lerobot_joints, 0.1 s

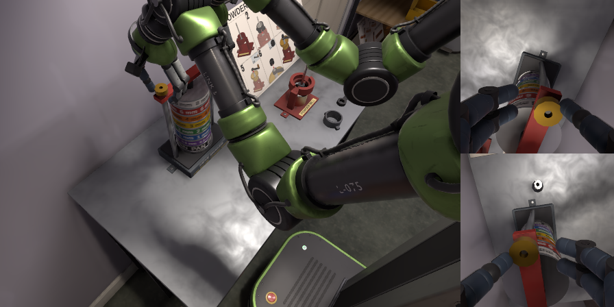R joints -25 22 106 -17 -91 -158, 580 -22 317, 0 0 -100, -100 5 0, 43, tips 0 -33 146, 12 27 146, -12 27 146. L joints -14 18 112 -17 -93 -160, 579 136 315, 0 0 -100, 97 23 0, 41, tips 0 31 146, 12 -27 146, -12 -27 147. Torso joints 800. Base. Camera 170 432 785, 34 -45 -82, -78 -62 2
{"right_j1.pos": -25.1, "right_j2.pos": 22.2, "right_j3.pos": 106.0, "right_j4.pos": -17.5, "right_j5.pos": -91.4, "right_j6.pos": -158.3, "right_grip.pos": 34, "right_thumb_x.pos": 0.0, "right_thumb_y.pos": -33.4, "right_thumb_z.pos": 146.4, "right_index_x.pos": 11.5, "right_index_y.pos": 26.9, "right_index_z.pos": 146.4, "right_middle_x.pos": -11.5, "right_middle_y.pos": 26.9, "right_middle_z.pos": 146.1, "left_j1.pos": -13.7, "left_j2.pos": 18.3, "left_j3.pos": 112.1, "left_j4.pos": -17.1, "left_j5.pos": -93.4, "left_j6.pos": -159.9, "left_grip.pos": 33, "left_thumb_x.pos": 0.0, "left_thumb_y.pos": 31.2, "left_thumb_z.pos": 146.2, "left_index_x.pos": 11.5, "left_index_y.pos": -27.1, "left_index_z.pos": 146.4, "left_middle_x.pos": -11.5, "left_middle_y.pos": -26.8, "left_middle_z.pos": 146.7, "t1.pos": 799.9, "forward.pos": 0.0, "left.pos": 0.0, "turn_left.pos": 0.0}

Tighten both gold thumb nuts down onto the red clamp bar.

{"right_j1.pos": -24.7, "right_j2.pos": 21.9, "right_j3.pos": 106.7, "right_j4.pos": -17.4, "right_j5.pos": -91.6, "right_j6.pos": -158.6, "right_grip.pos": 21, "right_thumb_x.pos": 0.0, "right_thumb_y.pos": -28.0, "right_thumb_z.pos": 145.4, "right_index_x.pos": 11.5, "right_index_y.pos": 27.1, "right_index_z.pos": 146.4, "right_middle_x.pos": -11.5, "right_middle_y.pos": 27.0, "right_middle_z.pos": 146.1, "left_j1.pos": -14.3, "left_j2.pos": 18.3, "left_j3.pos": 112.1, "left_j4.pos": -17.2, "left_j5.pos": -93.5, "left_j6.pos": -159.6, "left_grip.pos": 20, "left_thumb_x.pos": 0.0, "left_thumb_y.pos": 25.2, "left_thumb_z.pos": 144.2, "left_index_x.pos": 11.5, "left_index_y.pos": -26.9, "left_index_z.pos": 146.4, "left_middle_x.pos": -11.5, "left_middle_y.pos": -26.7, "left_middle_z.pos": 147.0, "t1.pos": 800.0, "forward.pos": 0.1, "left.pos": 0.2, "turn_left.pos": 0.0}
